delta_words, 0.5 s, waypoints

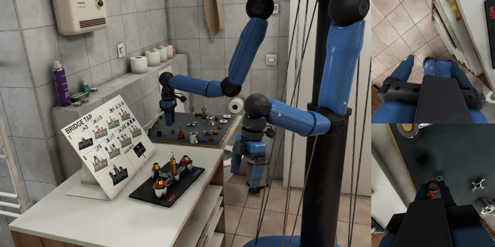R -118 605 1630, 0 100 0, 34 0 94, 35. L 147 537 924, -18 98 -9, -44 0 90, 94. Base. Camera 1564, -2 36 93, 100 7 0

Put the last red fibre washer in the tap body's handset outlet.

R left 14 up 31 near 195 ccw 18 close 5 L right 0 tipaway 0 B500500500
